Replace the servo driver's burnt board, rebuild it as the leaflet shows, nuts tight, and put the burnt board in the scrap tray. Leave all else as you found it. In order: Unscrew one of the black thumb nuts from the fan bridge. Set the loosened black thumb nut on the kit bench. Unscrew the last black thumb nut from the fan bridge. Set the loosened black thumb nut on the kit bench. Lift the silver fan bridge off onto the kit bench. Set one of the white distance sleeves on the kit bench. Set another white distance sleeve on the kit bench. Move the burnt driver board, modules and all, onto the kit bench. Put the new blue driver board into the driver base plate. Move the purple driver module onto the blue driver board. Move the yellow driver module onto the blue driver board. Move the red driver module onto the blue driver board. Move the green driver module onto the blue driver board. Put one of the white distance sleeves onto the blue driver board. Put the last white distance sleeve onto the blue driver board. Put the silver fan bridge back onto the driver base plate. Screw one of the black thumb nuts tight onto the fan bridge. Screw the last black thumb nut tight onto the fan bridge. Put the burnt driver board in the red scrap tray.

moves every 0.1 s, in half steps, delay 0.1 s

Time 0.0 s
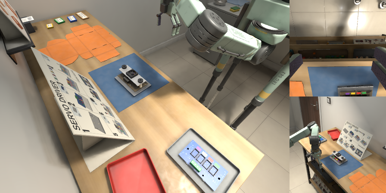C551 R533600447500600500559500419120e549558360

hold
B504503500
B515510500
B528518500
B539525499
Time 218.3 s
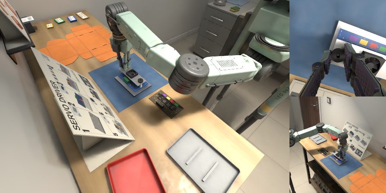C551 R476621399500600500581500441023e533576331

R500500500500610500500
R500500500500608500500
R500500500500608500500
R500500500500608500500e502490500
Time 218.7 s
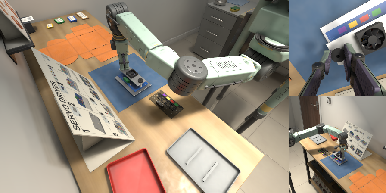C551 R476621399500600500512500401023e533578331

R500500500500608500500
R500500498500604500500
R500500498500566500500
hold
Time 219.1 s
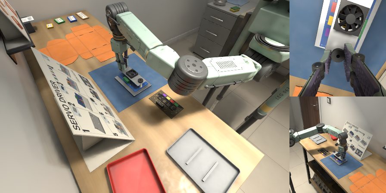C551 R476621399500600500440500420023e533577331

R500500500500502500500
hold
R500500500500500500510
R500500498500498500500
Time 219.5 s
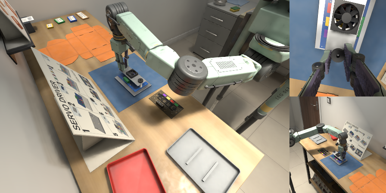C551 R476622399500600500437500422024e533577331

R500500500500488500500
R500500500500454500500
R500500500500416500500
R500500500500398500500
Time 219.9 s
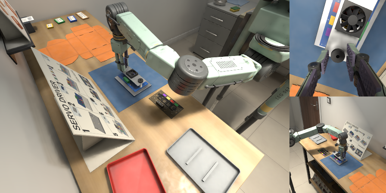C551 R476622399500600500467500405034e533576330

R500500500500394500500
R500500500500394500500
R500500500500392500500
R498500500500390500500
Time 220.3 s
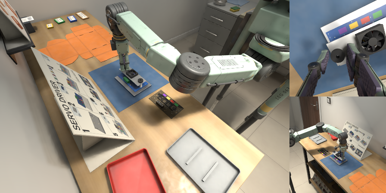C551 R476622399500600500536500407034e533575331

R498498500500390500500
R500498500500390500500
R500500500500390500500
R500500500500392500500
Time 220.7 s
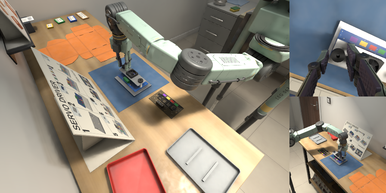C551 R476621399500600499593500463034e534571331

R500500500500390500500
R500500498500390502500
R500500500500392502500
R500500500500390500500
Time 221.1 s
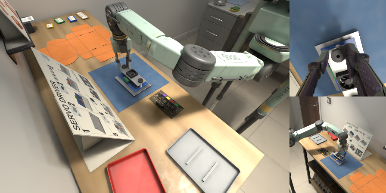C551 R476621399500600500590500543034e535568331

R500500500500390500500
R500500500500390500500
R502500500500392500500
R502498500500392500500e504488500
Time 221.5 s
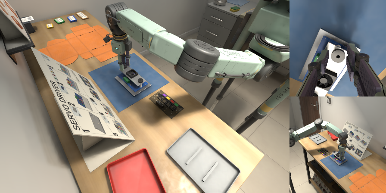C551 R476622399500600500519500598034e537563332

R500500500500392500500e500506496
R500500500500392500500
R500500500500392500500
R500498500500390502500e500504496
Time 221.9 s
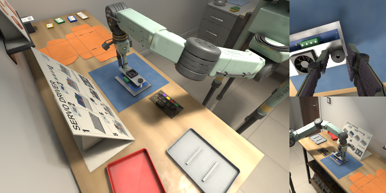C551 R476622399500600500449500586034e537563332

R500500500500392502500
R500502500500392500500
R500500502500390500500
R500500502502392500500
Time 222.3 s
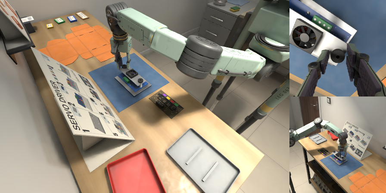C551 R476621399499600499402500521034e537561332

R500500500502400500500e504486504
R500500498500438500500
R502500500500478500500
hold
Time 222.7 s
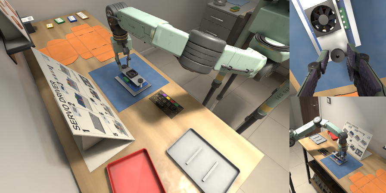C551 R476622399499600500407499464034e538558333

hold
R498500500500502500486
R500500500500512500500
R500500500500548500500
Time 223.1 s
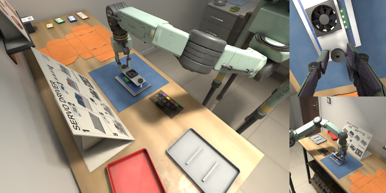C551 R476622399499600500406499467027e538558333

R500500498500584500500
R500500498500600500500
R498500498500608500500
R498500500500608500500
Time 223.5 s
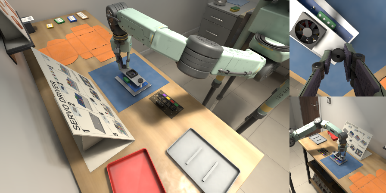C551 R476622399500600500407500537023e537562331

R498500500500608500500
R498500500500610500500
R498500500500610500500
R498500500500608500500
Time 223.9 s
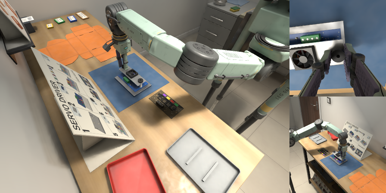C551 R476622399500600500454500589023e536566331

R498500500500610502500
R498500500500608502500
R498500500500608500500
R498500500500610500500
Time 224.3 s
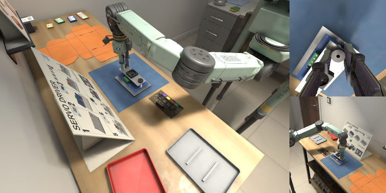C551 R476622399500600500535500594023e535569330

R500500502500608500500
R500500502500608500500
R500500502500608500500
R500500500500608500500
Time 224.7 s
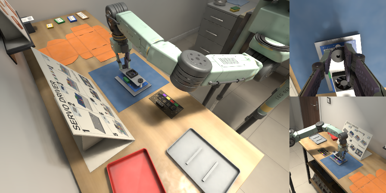C551 R476622399500600500596500528023e534573331

R500500500500608500500
R500500500500610500500
R500500502500608500500
R500500500500610500500
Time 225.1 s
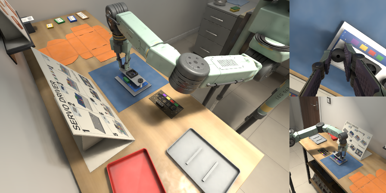C551 R475622399500600500586500449023e533576331

R502500500500608500500
R502500500500610500500
R502500500500608500500
R500500500500608500500
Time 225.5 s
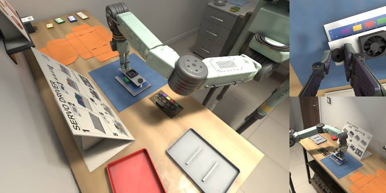C551 R476622399499600500531500405023e533577330

R500500500500610500500
R500500498500610500500e496514502
R500500498500602500500
R500500498498564500500
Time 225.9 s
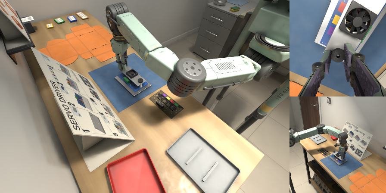C551 R476622399500600500451500413023e532579331

hold
hold
R500500498500500500500
hold
R500500498500498500510
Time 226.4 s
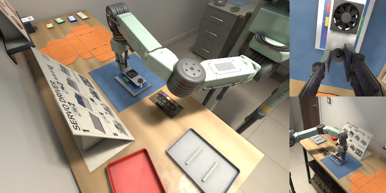C551 R476622399500600500436500423023e532580331

R500500498500496500500
R500498500500488500500
R500498502500454500500
R500500502500416500500e506474498
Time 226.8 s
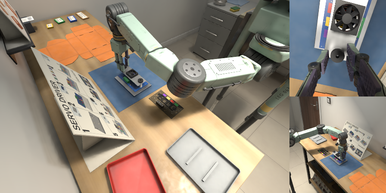C551 R476622399500600500443500418033e532580331

R500500500500398500500
R500500498500392500500
R498500500500390500500
R500500500500390500500e504478502
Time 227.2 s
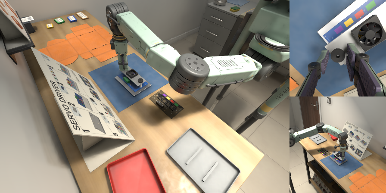C551 R476622399500600500516500401033e533576330

R500500500500390500500
R500500498500392500500
R500500500500390500500
R498498500500392500500
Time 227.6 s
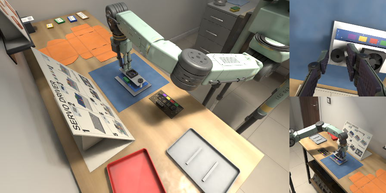C551 R476622399500600499584500445033e534572331

R500500500502392500500
R500500498500390502500e502494498
R500500500500392500500
R500500502500392500500
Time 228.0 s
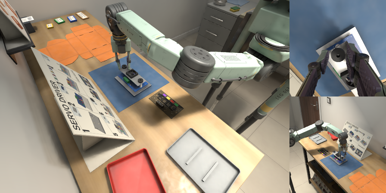C551 R476622399500600500597500524033e535569331

R500500500500390500500
R502500498500390500500
R500500500500392500500
R500500500500392500500
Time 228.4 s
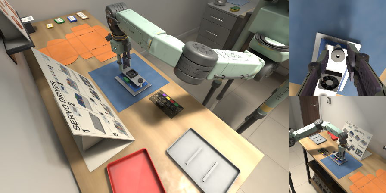C551 R476622399500600500548500588033e536566331

R500498500500392500500
R500500500500392500500e504488502
R500500500500392500500e502496500
R500500500500392500500e498510496
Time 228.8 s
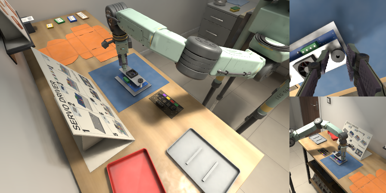C551 R476622399500600500459500591033e537562332

R500500500500392500500e498510496
R502500500500392500500
R502500500500390500500e500500500
R500500502500392500500e498508498
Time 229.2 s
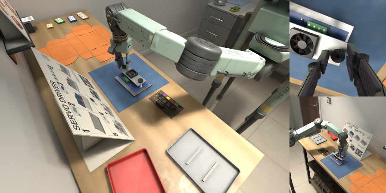C551 R476622399500600500409500541033e537562332

R500502500500392500500
R500500500500398500500
R500498502500436500500
R500500500500476500500
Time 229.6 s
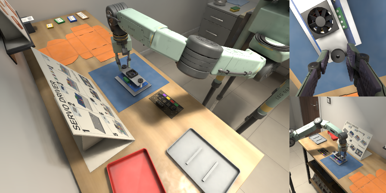C551 R476622399499600500405499468033e537561332

R500500500
hold
R500500500500502500487
R500500500500504500500
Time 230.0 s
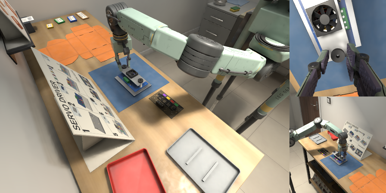C551 R476622399500600500407500463033e537560332

R500500500500512500500
R500500500500546500500
R500500500500584500500
R500500498500604500500
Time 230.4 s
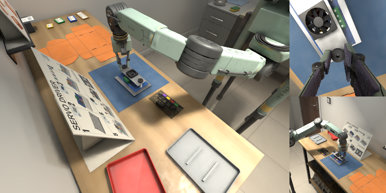C551 R476622399500600500400500497024e537562332

R500500498500608500496
R500500498500608500500
R500500498500608500500
R500500500500608500500e492526498
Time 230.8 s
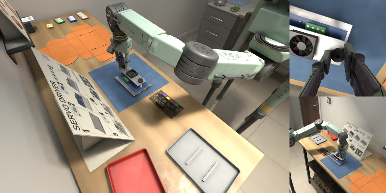C551 R476622399500600500423500563023e536566331

R498500500500610500500
R498500500500608500500
R498500500500608500500
R498500500500610500500
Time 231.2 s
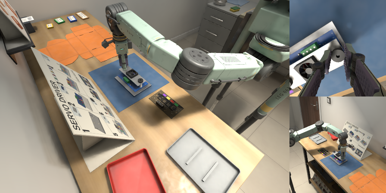C551 R476622399500600500494500600023e535570330

R498500500500608502500
R498500500500608502500
R498500500500610500500
R498500500500610500500
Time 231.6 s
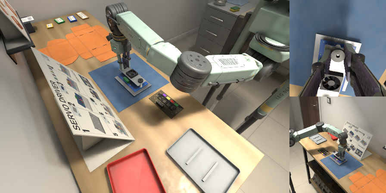C551 R476622399500600500570500572023e534573330

R498500500500608500500
R500500500500608500500
R500500500500610500500
R500500502500608500500
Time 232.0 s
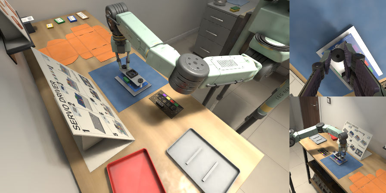C551 R476622399500600500599500487023e533576331

R500500502500610500500
R500500500500612500500
R500500500500608500500
R500500500500610500500
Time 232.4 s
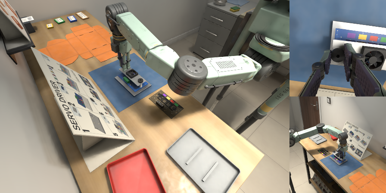C551 R476622399500600500557500418023e533578331

R500500500500608500500e502490500
R500500500500610500500
R500500500500610500500
R502500500500610500500
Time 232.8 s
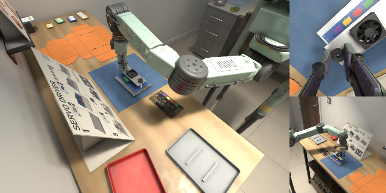C551 R476622399500600500488500401023e533577331

R500500500500600500500
R500500500500562500500
hold
hold
